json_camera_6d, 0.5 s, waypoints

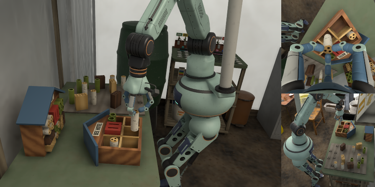R -21 70 825, -8 90 43, -97 3 -24, 23, tips 0 -20 132, 17 9 133, -17 9 133. Base. Camera 581, 7 -90 -43
{"arm": {"position": [-0.021, 0.070, 0.825], "rotation": [0.227, 0.431, -0.873, -0.971, 0.029, -0.239], "gripper": 0.023, "thumb": [0.000, -0.020, 0.132], "index": [0.017, 0.009, 0.133], "middle": [-0.017, 0.009, 0.133]}, "base": [0.000, 0.000, 0.000]}

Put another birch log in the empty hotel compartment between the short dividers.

{"arm": {"position": [-0.023, 0.132, 0.851], "rotation": [0.216, 0.448, -0.868, -0.970, -0.004, -0.243], "gripper": 0.008, "thumb": [0.000, -0.016, 0.130], "index": [0.012, 0.007, 0.129], "middle": [-0.012, 0.007, 0.130]}, "base": [0.000, 0.000, 0.001]}
